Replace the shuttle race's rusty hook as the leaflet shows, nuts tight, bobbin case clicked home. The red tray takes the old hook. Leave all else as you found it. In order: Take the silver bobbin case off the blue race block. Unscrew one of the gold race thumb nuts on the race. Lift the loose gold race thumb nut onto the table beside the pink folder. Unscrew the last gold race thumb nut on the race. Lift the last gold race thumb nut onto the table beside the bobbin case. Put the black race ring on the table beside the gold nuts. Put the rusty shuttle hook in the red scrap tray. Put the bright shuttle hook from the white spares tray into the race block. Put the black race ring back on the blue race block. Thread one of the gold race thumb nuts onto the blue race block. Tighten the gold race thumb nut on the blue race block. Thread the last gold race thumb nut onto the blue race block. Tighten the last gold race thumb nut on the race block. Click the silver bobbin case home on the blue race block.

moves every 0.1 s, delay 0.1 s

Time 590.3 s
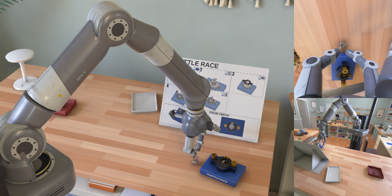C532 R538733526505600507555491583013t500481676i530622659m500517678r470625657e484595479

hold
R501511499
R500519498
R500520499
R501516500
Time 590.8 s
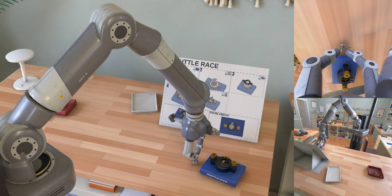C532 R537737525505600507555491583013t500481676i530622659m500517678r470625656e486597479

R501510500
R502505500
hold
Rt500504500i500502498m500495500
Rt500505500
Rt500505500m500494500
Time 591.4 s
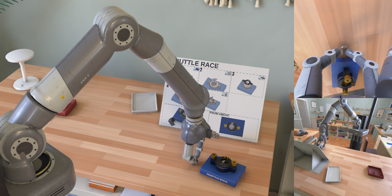C532 R537740525505600507555491583012t500481676i530622659m500516678r470625656e487599480

Rt500505500i500503497m500494500
Rt500505500m500494500
Rt500505500
Rt500507497i500502498m500488494r500497503
Rt500514493i500499501m500476487r500493506
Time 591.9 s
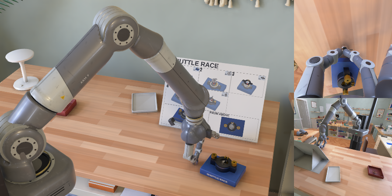C532 R537740525505600507555491583000t500487677i530621661m500510679r470625656e487599480

Rt500520489i500495504m500467480r500493506
Rt500520489i500493505m500469481r500492506
Rt500521489i500492506m500467481r500492506
Rt500520490i500492505r500492506
Ri500492505r500492505
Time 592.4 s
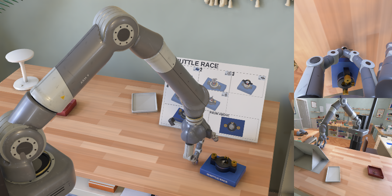C532 R537740525505600507555491583000t500489675i530613666m500508678r470615665e487599480

R502501500i500493504r500492505
R502496500i500493504r500492505
R502490500i500493504r500492505
R502483500
R503476499
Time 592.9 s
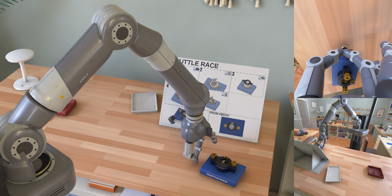C532 R537737525505600507555491583000t500489675i530602673m500508678r470603673e486597480

R509468496
R518465491500501500500
R531476483501501500500
R541491478
R545500477501500501500
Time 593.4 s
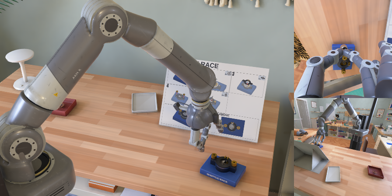C532 R544721521506599508556490582000t500489675i530599675m500508678r470600675e482591474

R541505480501500500500
R528510486
R515513493
R507511499500500499500
R503507501
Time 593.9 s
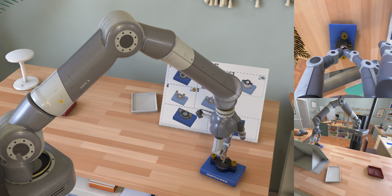C532 R561723512506599510556489582000t500489675i530599675m500508678r470600675e492599469

R502504500
hold
hold
hold
R503504501500501500500
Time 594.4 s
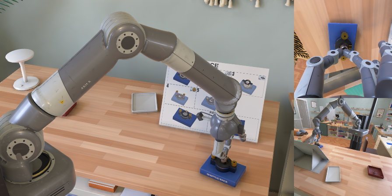C532 R561725511507599510556488582000t500489675i530599675m500508678r470600675e492599469

R503507501500502500500
R502509501
R502509501
R502508501
R503508501
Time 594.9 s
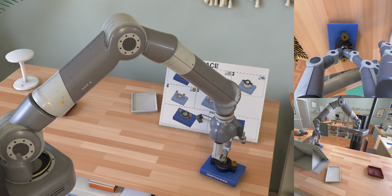C532 R561728512507599511557487581000t500489675i530599675m500508678r470600675e493601470

R503508501
R503508501
hold
R502503500
hold
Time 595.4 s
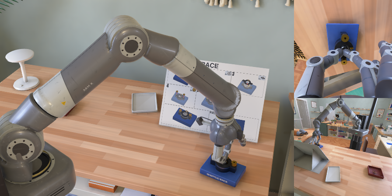C532 R561730512507599511557487581000t500489675i530599675m500508678r470600675e494602470

hold
R503504501
R503506501499500501500
R503508501498500502500
R503510501498500502500
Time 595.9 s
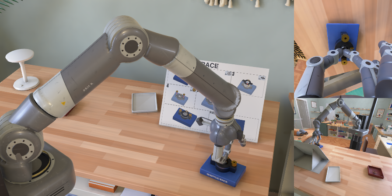C532 R561731512507599510557488581000t500489675i530599675m500508678r470600675e494603470

R503511502497500502500
R502512502497500502500
R502513502497500502500
R503514502497500502500
R503514502498500502500
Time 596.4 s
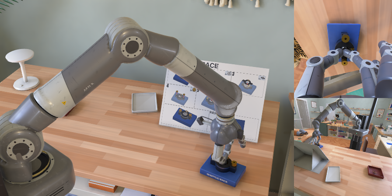C532 R561731512505600506558492581000t500489675i530599675m500508678r470600675e495604473

R503514501
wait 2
R503510501
R503507501
R503503501
R503500501
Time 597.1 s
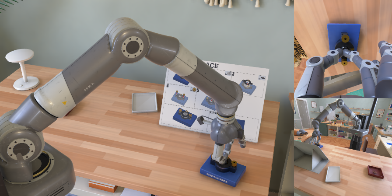C532 R561731512504600505558493581000t500489675i530599675m500508678r470600675e495605473

hold
hold
R503500501
hold
R503500501
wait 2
Rt500511495i500499500m500483492
R503502501t500501500i500501500m500499500
Rt500499500i500501500m500501500
R502501500t500498500m500503500
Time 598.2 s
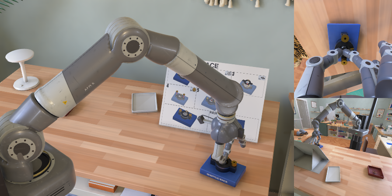C532 R561730512504600505558494581000t500487676i530600675m500509679r470600675e495605474

R502494500t500497499i500499500m500503499
R502485501t500501499m500499499
R501475500500500498500t500493500i500507496m500508500r500507496
R500470499501500495500t500495500i500515491m500505500r500514491
R497465498503500490500t500487500i500516490m500513500r500519487
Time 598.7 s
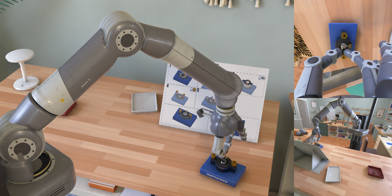C532 R561721512507600506558492581008t500483676i530603673m500514678r470603673e491600473

R494464497505500486500t500482500i500513491m500518500
R493466497505501484500t500476500i500510492m500524500r500511491
R496472493504501483500t500473500i500507494m500526500r500507494
R503474476503503483500t500471500i500505496m500527500
R509474455503506483500t500478500i500505496m500521500
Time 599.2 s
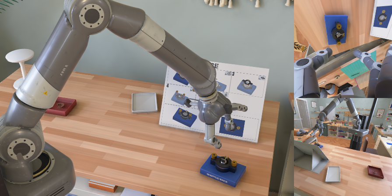C532 R558702509536592514552468579065t500455676i530620662m500544678r470623658e473580466

R507476461505505484500i500504496
R508480463506507487500r500501499
R513488456505508491500i500503497
R515495458505506495500i500503497
R517502458505507499500
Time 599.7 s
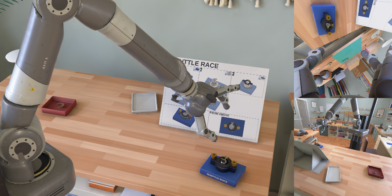C532 R554688510559578520542449575099t500438676i530621660m500560678r470624657e456570461

R517506459
R517508461505506503500i500503497
hold
Ri500503497
Ri500503497
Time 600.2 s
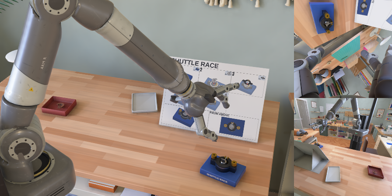C532 R554688509561576521540447575099t500437676i530619662m500560678r470625657e455569460

R517506461i500503497
Ri500506494
hold
hold
hold
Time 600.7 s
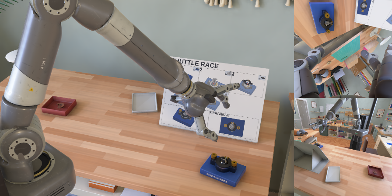C532 R554687509561577521540448575099t500437676i530618662m500560678r470625657e455569460

hold
hold
hold
hold
hold
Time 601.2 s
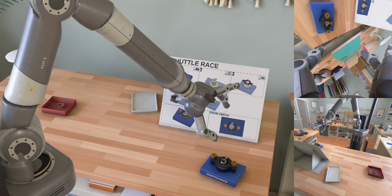C532 R554687510561577521541448575099t500437676i530619662m500560678r470625657e455569460

hold
hold
hold
hold
hold
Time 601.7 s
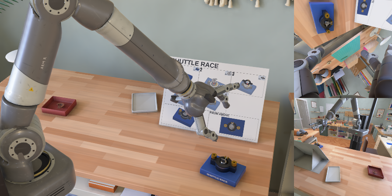C532 R554687510561577521541448575099t500437676i530619662m500560678r470625657e455569460

done
